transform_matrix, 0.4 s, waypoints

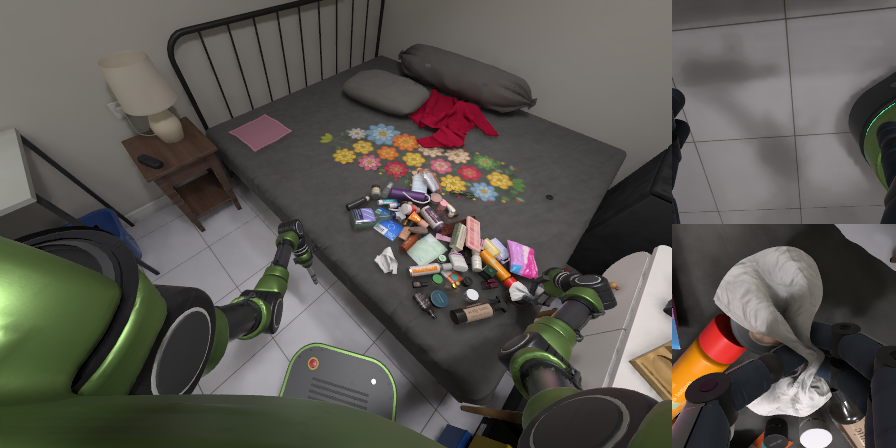R 549 -610 95, 0 0 -100, -100 -1 0, 0, tips 0 7 139, 12 19 145, -12 19 145. L 483 247 -7, 5 0 -100, -69 -73 -3, 126, tips 0 75 145, 12 -74 147, -12 -74 147. Base. Camera 103 16 947, 55 14 -82, 25 -97 0
right matrix: 0.013 -1.000 0.004 0.549 -1.000 -0.013 -0.003 -0.610 0.003 -0.004 -1.000 0.095; gripper: 0.000; thumb: 0.000 0.007 0.139; index: 0.012 0.019 0.145; middle: -0.012 0.019 0.145
left matrix: 0.725 -0.687 0.048 0.483 -0.688 -0.726 0.002 0.247 0.034 -0.034 -0.999 -0.007; gripper: 0.126; thumb: 0.000 0.075 0.145; index: 0.012 -0.074 0.147; middle: -0.012 -0.074 0.147
base: 0.000 0.000 0.000

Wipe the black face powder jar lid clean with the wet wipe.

right matrix: 0.527 -0.848 0.060 0.444 -0.849 -0.521 0.092 -0.524 -0.047 -0.099 -0.994 0.115; thumb: 0.000 0.025 0.126; index: 0.012 0.001 0.136; middle: -0.012 -0.002 0.136
left matrix: 0.725 -0.687 0.049 0.483 -0.688 -0.726 0.001 0.247 0.035 -0.035 -0.999 -0.006
